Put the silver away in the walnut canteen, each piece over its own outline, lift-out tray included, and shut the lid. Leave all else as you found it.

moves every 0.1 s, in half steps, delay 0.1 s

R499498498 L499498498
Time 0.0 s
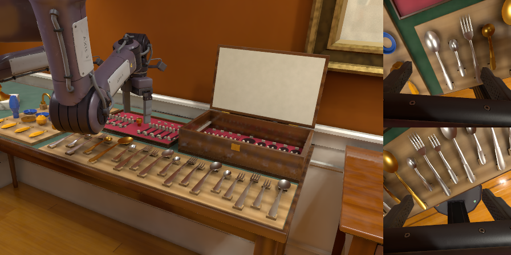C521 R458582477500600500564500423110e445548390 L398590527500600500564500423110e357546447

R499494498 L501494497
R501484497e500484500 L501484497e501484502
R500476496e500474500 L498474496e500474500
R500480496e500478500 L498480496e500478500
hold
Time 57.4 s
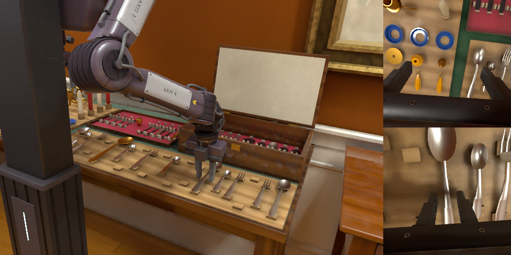C521 R513620454506599511590500456030e457527389 L372576548502599515591505459110e368539455

hold
hold
hold
R500498500500500500497
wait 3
R500476500
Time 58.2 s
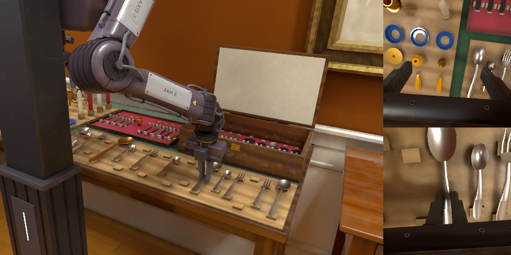C521 R513620454505599511590500456011e457527389 L372576548502599515591505459110e368539455

R505448502502500499500
R517424507501500493500
R527410514502500486500
R534404519504500480500
R543410524506500479500
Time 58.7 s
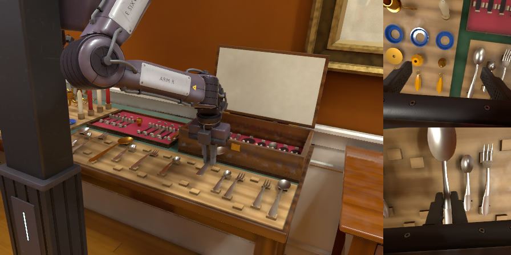C521 R518602457513598512590494456011e453524388 L372576548502599515591505459110e368539455

R560440535504502485500
R577470547499502489500
R586490554497500490500
R591500554498500492500
R590502552497500495500
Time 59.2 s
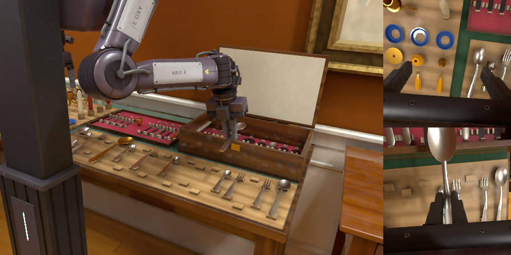C521 R537591469525596513588483456011e464536401 L372576548502599515591505459110e368539454

R586500554
R584502553501500502500
R584504553504500507500
R582510553502500517500
R577514553500500522500
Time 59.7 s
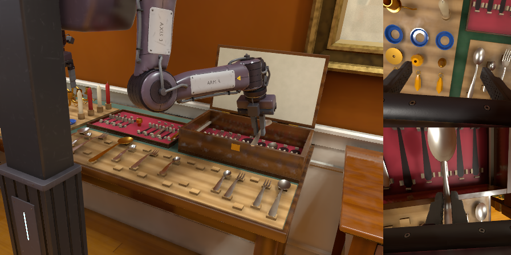C521 R561593484522597513588486456011e482545428 L372576548502599515591505459110e368539454

R575518553499500521500
R572520547497502517500
R554526534499502512500
R532530520500500504500
R513518509
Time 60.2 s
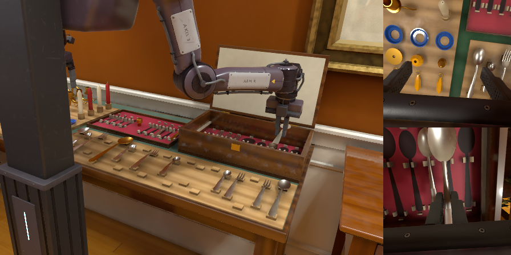C521 R580600496505599511589501455011e504540444 L373576548501599515591505459110e369539454

R503504501
hold
hold
hold
hold
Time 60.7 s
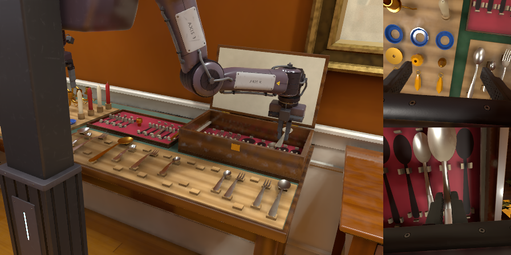C521 R581602497505599511589500455011e505540444 L372576548502599515591505459110e368539454

R496496497
hold
hold
hold
R497526499
R497554499
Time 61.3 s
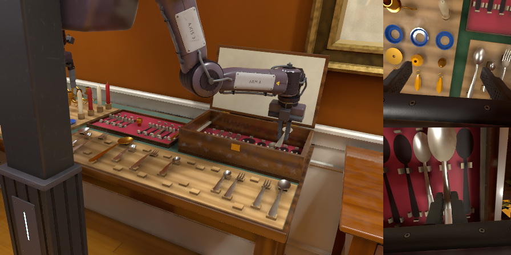C521 R581602497506599511589500455011e505540443 L372576548502599515591505459110e368539454

R497566499
R497562499
R499544498
R497526499
R497514499
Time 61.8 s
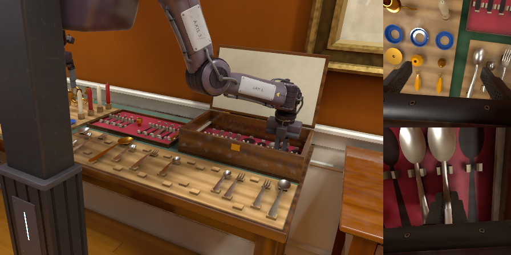C521 R581618497505599511589500455011e509539441 L373576548502599515591505459110e368539454

R497508499500500500508
R497502499
R498500501
hold
hold
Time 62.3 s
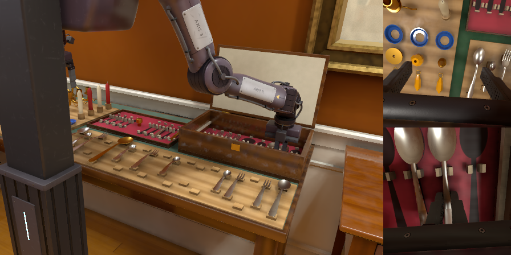C521 R581620497505599511589500455012e510538441 L372576548502599515591505459110e368539454

R497498499
hold
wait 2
R497470499
R497442495501500497511
R492430470503500492500
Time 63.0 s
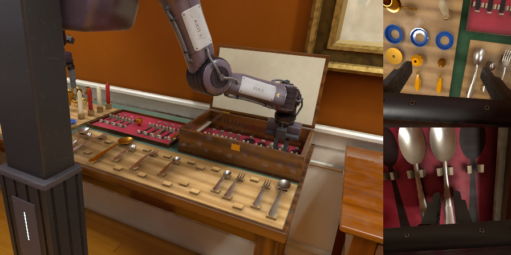C521 R581614497506599511590500455019e507539440 L373576548501599515591505459110e368539454

R484430441505500487500
R482434422507502479500
R482442413508500476500
R480454405505500478500
R478468401499500480500
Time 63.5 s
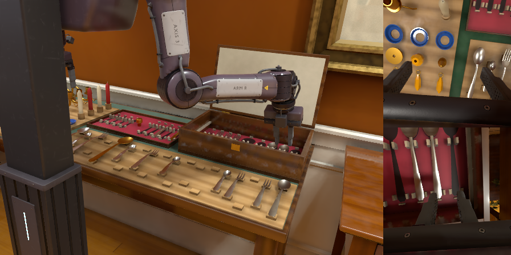C521 R576598476524596517588485455030e487544425 L372576548502599515591505459110e368539454

R476492396497500486500
R473514395496500493500
R470528397495502507500
R470534399494502519500
R468538402493500528500
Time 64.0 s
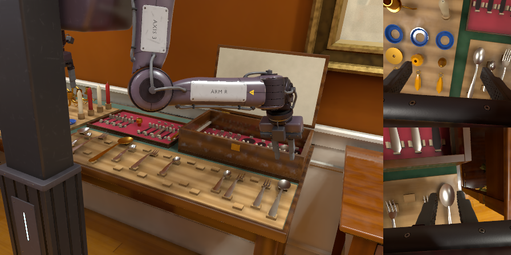C521 R569601448525596513588483455030e475543415 L372576548502599515591505459110e368539454

R466538403495500531500
R470532421499500525500e528506544
R479522443499500516500e519504535
R485512469500500509500e511502523
R493502490
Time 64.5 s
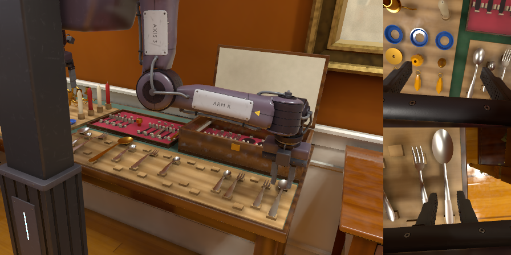C521 R562609430506599511589500455030e481545426 L373576548502599515591505459110e368539454

hold
hold
R500524500
R497550499500498500500
R496550495
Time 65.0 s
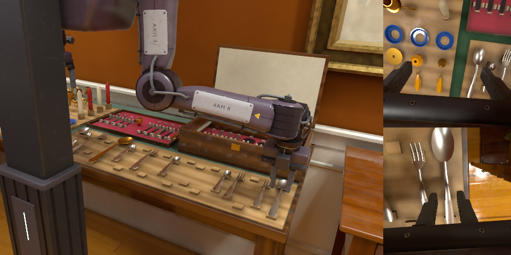C521 R562615430505599511590501456030e480544420 L372576548502599515591505459110e368539454

R498538496499500498479
R500522500
R498508501
hold
hold
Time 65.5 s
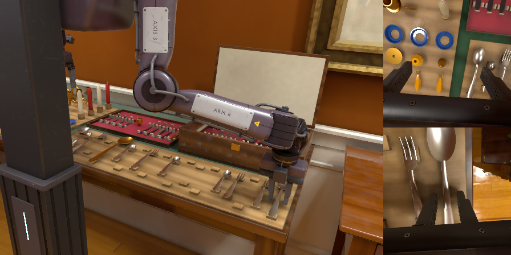C521 R562620430506599511590500456024e479543416 L372576548502599515591505459110e368539454

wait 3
R497498499500500500497
hold
hold
R501472502
R503444505500500496500
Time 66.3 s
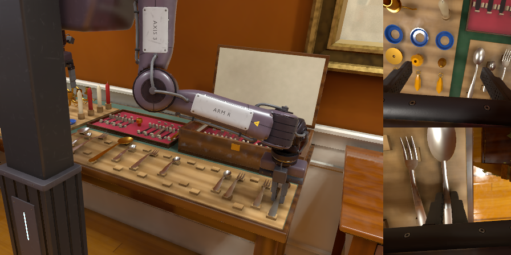C521 R562618430505599511590500456011e479543417 L373576548502599515591505459110e368539455

R508420512497500486500
R514404520498500477500
R517398525499500471500
R518406533501500470500
R527438556502500481500
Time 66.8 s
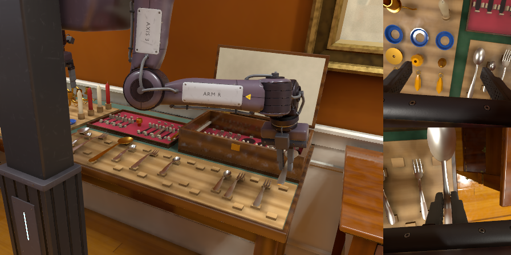C521 R567593436527596509587480456011e471544422 L372576548502599515591505459110e368539454

R536472578
R543494593
R544504594
R542506595504500503500
R538506595504500509500
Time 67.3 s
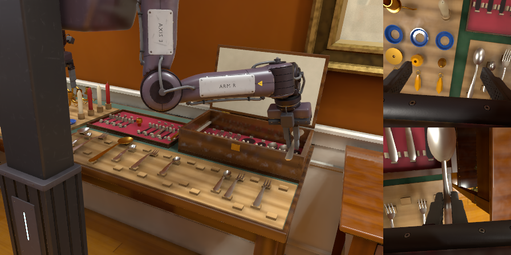C521 R578591461528595510587479455011e484544423 L373576548502599515591505459110e368539455

R535510594504500518500
R534516592502500523500
R532520593501500524500
R531522587499500521500
R524528562499500512500
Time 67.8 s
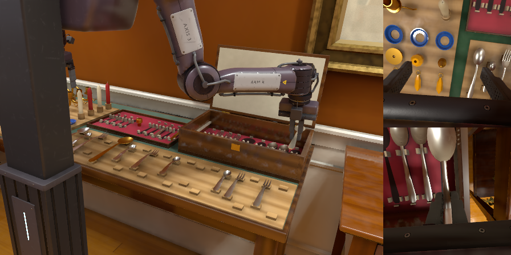C521 R588597487508599511589498455011e507539442 L373576549502599515591505459110e368539454

R513532536498500505500
R503522514
hold
hold
hold
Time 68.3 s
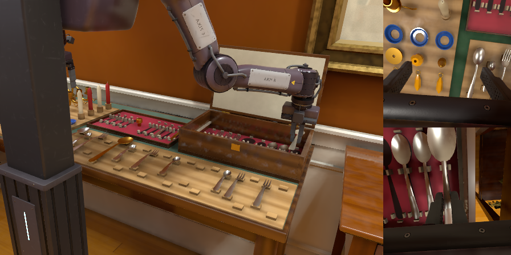C521 R591602492505599510589500455011e513536443 L372576548502599515591505459110e369539454

hold
hold
R499526498
R499554498
R496566497
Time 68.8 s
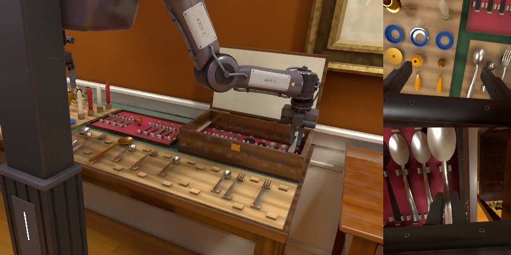C521 R591608492505599510589500455011e514536442 L372576548502599515591505459110e369539454

R497562499502500499500
R497546499
R499524498
R497512499
R496508500500500500506
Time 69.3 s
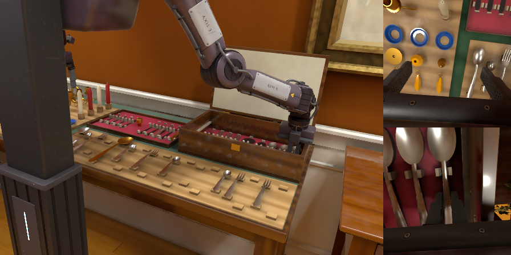C521 R591620492505599511589500455011e517534442 L373576548502599515591505459110e369539454

R497504499
hold
hold
R497498499
hold
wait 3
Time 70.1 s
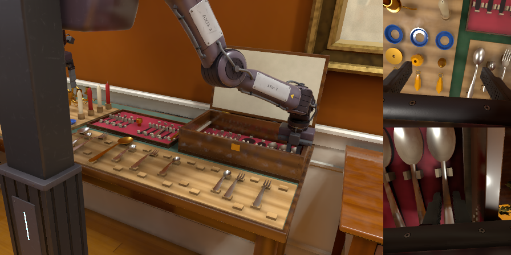C521 R591620492505599511589500455017e518534442 L373576548502599515591505459110e368539454

R496498500
hold
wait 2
R497474499
R497448499502500499513
R496424497503500496500
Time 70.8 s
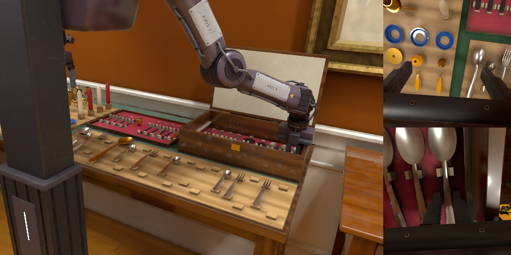C521 R591617492505599511589500455017e516535441 L373576548501599515591505459110e368539454

R493412490503500492500
R481418469506500486500
R466438448509500482500
R454462429506500479500
R450482420504500480500
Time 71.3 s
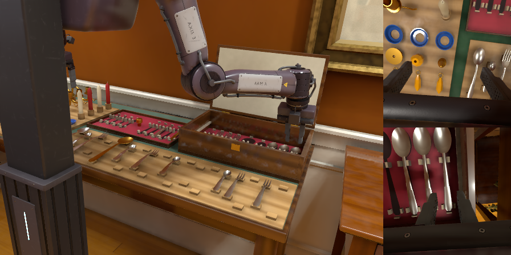C521 R585597484517597516589492455030e498543432 L372576548501599515591505459110e368539454

R446496417500500482500
R446502417497502486500
R446510417497500490500
R447518419496500495500
R444526423494500510500
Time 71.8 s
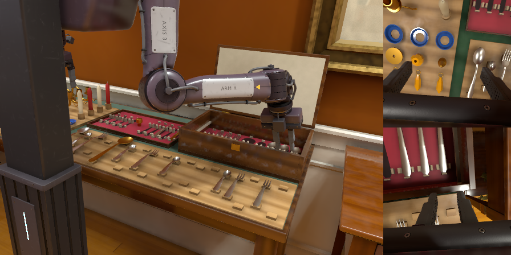C521 R571598461531594515587479455030e477541410 L372576548502599515591505459110e368539454

R443532423494500523500e461508539
R443536425494500529500
R442538428497500530500
R452532443500500522500
R465522459501500515500
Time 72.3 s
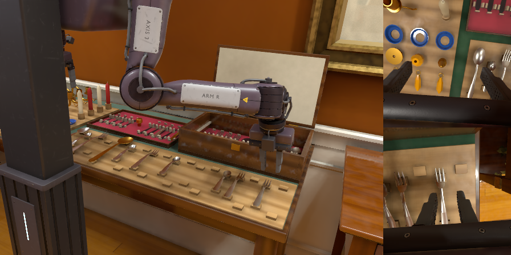C521 R556607441510599511589496455030e471544421 L372576548502599515591505459110e368539454

R480510477
hold
hold
hold
hold
